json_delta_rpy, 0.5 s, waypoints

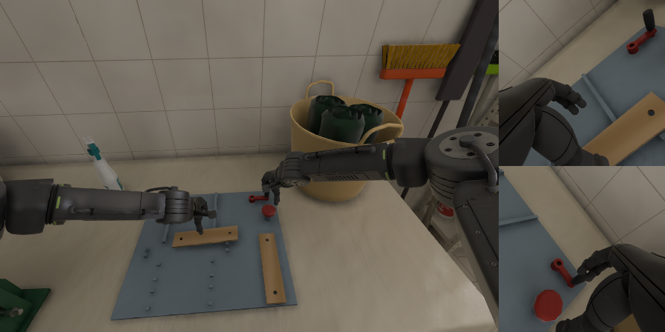R 624 -112 144, -1 0 -100, 96 28 -1, 60, tips 13 3 104, 20 76 105, 5 75 105, -8 34 56, -18 33 50. L 561 104 114, -1 -9 -100, -100 2 1, 63, tips 13 -2 104, 20 -77 105, 5 -77 105, -9 -34 56, -18 -33 50. Base. Camera 141 -7 662, 77 -6 -63, -7 -100 0

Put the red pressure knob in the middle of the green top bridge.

{"right": {"position": {"x": 7.2, "y": 0.5, "z": -85.9}, "rotation": {"roll": 0.1, "pitch": -0.7, "yaw": 2.2}, "grip": 0.75, "thumb": {"thumb_x": 0.0, "thumb_y": -0.2, "thumb_z": 0.0}, "index": {"index_x": 0.0, "index_y": 0.1, "index_z": 0.0}, "middle": {"middle_x": 0.0, "middle_y": 0.1, "middle_z": 0.0}, "ring": {"ring_x": -0.1, "ring_y": -0.1, "ring_z": -0.6}, "little": {"little_x": 0.2, "little_y": 0.0, "little_z": 0.1}}, "left": {"position": {"x": 5.4, "y": 3.2, "z": -84.9}, "rotation": {"roll": -0.1, "pitch": -0.6, "yaw": 1.2}, "thumb": {"thumb_x": 0.0, "thumb_y": 0.3, "thumb_z": 0.0}, "index": {"index_x": 0.0, "index_y": -0.2, "index_z": 0.0}, "middle": {"middle_x": 0.0, "middle_y": 0.2, "middle_z": 0.0}, "ring": {"ring_x": -0.1, "ring_y": -0.4, "ring_z": -0.2}, "little": {"little_x": 0.3, "little_y": 0.0, "little_z": 0.0}}, "base": {"forward": 0.0, "left": 0.1, "turn_left": 0.0}}
